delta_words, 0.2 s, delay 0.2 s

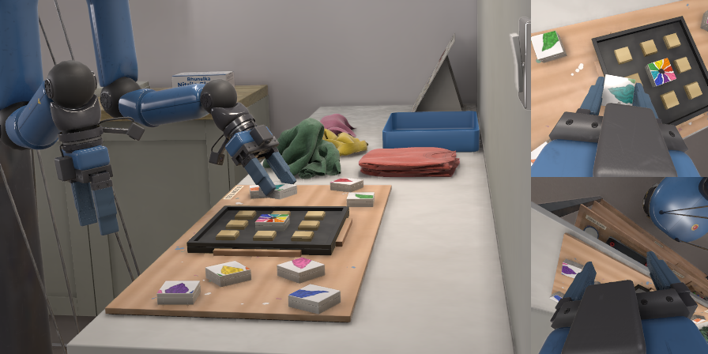R -289 352 1327, 10 99 -3, -50 7 86, 94. L 6 379 1650, 51 74 -43, -65 0 -76, 53. Base. Camera 459, -1 22 98, 100 5 0

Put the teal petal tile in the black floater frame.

R right 0 L right 1 down 4 near 31 ccw 17 close 9 B500500500
